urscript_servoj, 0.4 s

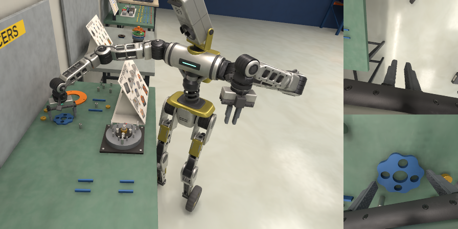R joints 76 56 -100 49 -90 73 -63, 476 -539 22, -8 -13 -99, 85 -53 0, 110. L joints 122 60 -97 98 -74 107 -113, 422 316 352, 5 3 -100, -47 88 0, 18. Torso joints 474. Base. Camera 1158 405 824, -76 -33 -56, -47 87 12
servoj([1.3253, 0.9700, -1.7372, 0.8529, -1.5736, 1.2706, -1.0981]) # right
rq_move(0) # right
servoj([2.1309, 1.0511, -1.6912, 1.7110, -1.2934, 1.8694, -1.9697]) # left
rq_move(214) # left
set_torso([0.474])
set_base([0.000, 0.000, 0.0000])

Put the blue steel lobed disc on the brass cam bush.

servoj([1.3070, 0.9593, -1.7348, 0.8294, -1.5675, 1.2533, -1.1110]) # right
rq_move(93) # right
